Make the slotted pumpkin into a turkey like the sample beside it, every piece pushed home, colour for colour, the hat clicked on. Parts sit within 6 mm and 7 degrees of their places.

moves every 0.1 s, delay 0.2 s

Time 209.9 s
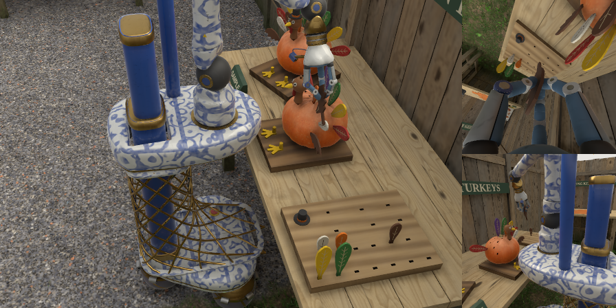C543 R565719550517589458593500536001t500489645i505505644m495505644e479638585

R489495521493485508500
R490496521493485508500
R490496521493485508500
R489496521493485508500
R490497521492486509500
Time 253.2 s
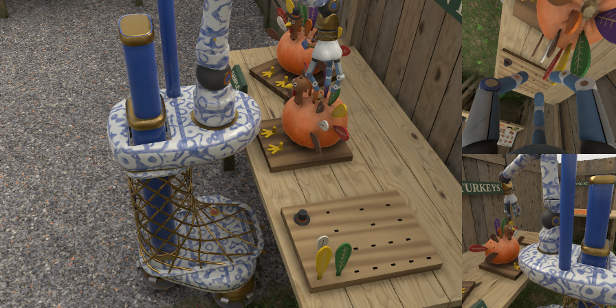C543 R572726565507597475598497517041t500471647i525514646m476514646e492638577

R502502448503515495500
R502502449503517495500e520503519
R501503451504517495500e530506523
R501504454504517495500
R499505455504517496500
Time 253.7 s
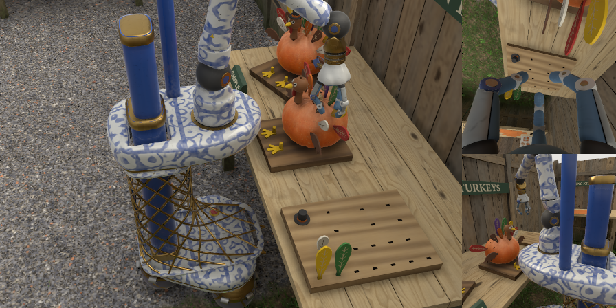C543 R573727537508598480599490489041t500471647i525514646m476514646e497639581

R499506456504517496500
R499507458504517496500
R497507459504517496500
R496507459504517497500
R496508459504517497500
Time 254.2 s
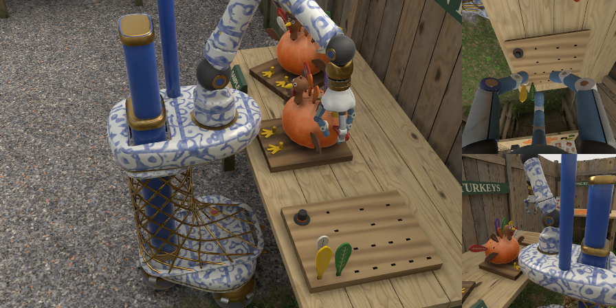C543 R573730513510599486589485457041t500471647i525514646m476514646e516644583

R497509460505517497500
R496509460505517497500e525518473
R495510459504517497500e523520471
R494512459504517497500
R493513458505517498500
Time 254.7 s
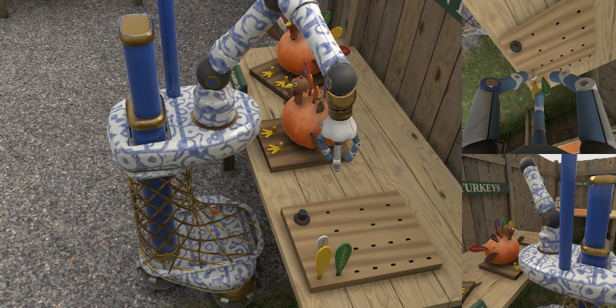C543 R571735491511599493570487429041t500471647i525514646m476514646e532653570

R492514457505517498500
R492517456504517498500
R490519455504516498500
R489521455505516499500
R489525456504515499500
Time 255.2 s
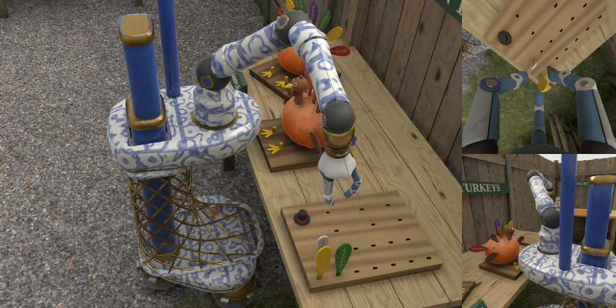C543 R567743467512599499543493410041t500471647i525514646m476514646e539666548

R489528459503513499500
R490527468502508499500
R493524477500503499500
R497518487e500516489
R499512494
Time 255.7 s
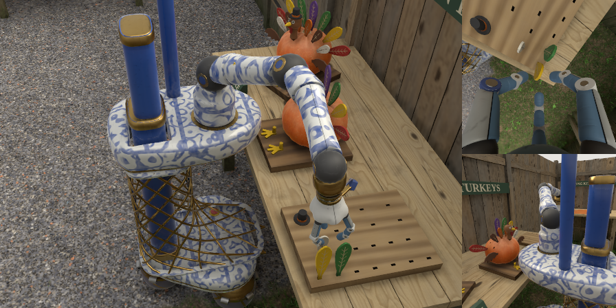C543 R561757446514599504522501402041t500471647i525514646m476514646e536685524

R500506498
hold
R500500501
hold
hold
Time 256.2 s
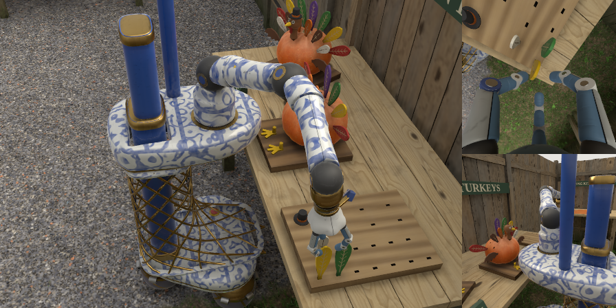C543 R560762444514599503522499402041t500471647i525514646m476514646e536690521

hold
R500510501t500506500i495497500m504497500
R500522502t500512500i491495500m509495500
R501528501t500512500i490494500m510494500
R501529501t500513500i490494500m510494500
R502525501t500506500i491495500m509495500
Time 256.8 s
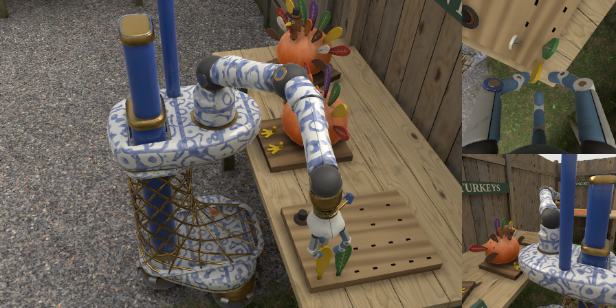C543 R560765444514599503522499402036t500474647i523513647m477513646e537691521

R502519500t500505500i495497500m504497500
R500509500t500502499i499499499m501499499
Rt500510495i491494494m508494494
Rt500517490i484489488m516489488
Rt500517490i483488488m517489488
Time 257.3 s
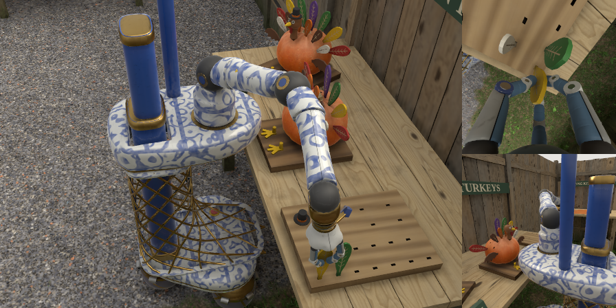C543 R561778444514599503522499402009t500487647i511507647m489507647e538696520

R500494500t500518490i487488490m514489490
R500488500t500519489i486487489m514488489
R500481500m514487489
R500475500
R500475500i487486489m513487489
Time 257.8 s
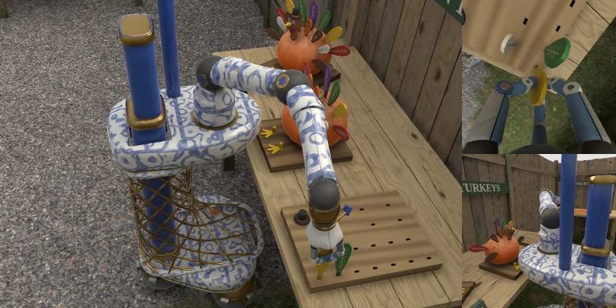C543 R561776445514599503522499402002t500489646i506506644m494506644e538694520

R500479500
R500488500
Ri488486489m512486490
hold
hold
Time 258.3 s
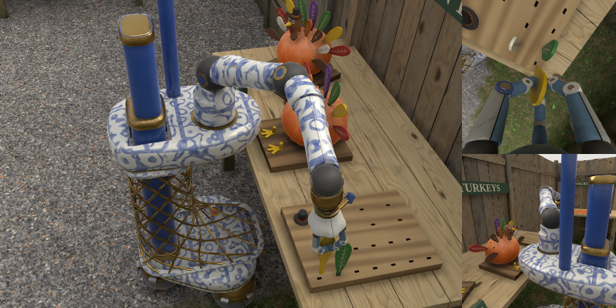C543 R561765445514599502522499402002t500489646i506506644m494506644e537690522

R500499500i489485490m511486490
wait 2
Ri490485490m510486491
R500499501
R500491505i491485491m509486492
R500481510t500517490i485489488m515490488e504488512
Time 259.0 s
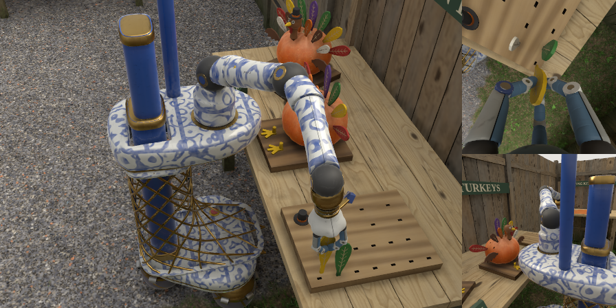C543 R561765445514599502522499402002t500489646i506505644m494505644e537690522

R501473521499498500500
R501469531498496500500
R500468538497494501500
R500469542496492501500
R501471546495491501500i484489488m515489489
